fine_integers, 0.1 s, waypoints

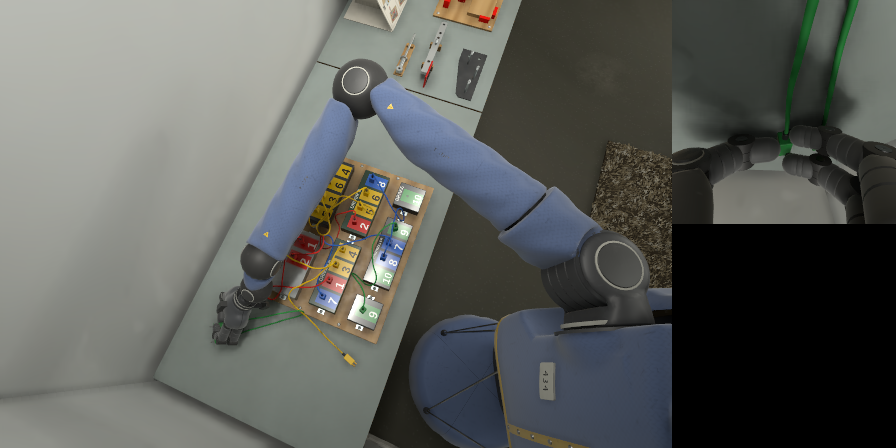R 890 -208 863, 57 26 -78, -15 97 21, 5, tips 0 -15 159, 15 14 160, -15 9 159. Base. Camera 507 -107 2005, 4 -32 -95, -100 3 -5
89038,-20755,86264,-1091,24873,3258,468,0,-1524,15856,1517,1445,16007,-1517,943,15927,0,0,0

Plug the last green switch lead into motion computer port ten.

89170,-20797,86280,-1099,24862,3238,66,0,-162,14970,1517,247,15296,-1517,-40,15362,-13,-44,0
